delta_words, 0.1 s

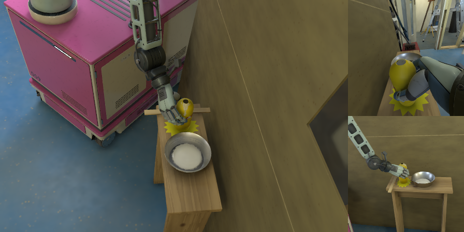R 114 879 694, 72 69 -12, -18 2 -98, 50, tips 13 6 104, 18 68 105, 4 70 106, -10 68 102, -23 63 91. Camera 1496, 7 79 61, 100 -9 0

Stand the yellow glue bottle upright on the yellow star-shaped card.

R right 0 tipaway 0 open 4t500498500i500504500m500504500r500504500l500504500
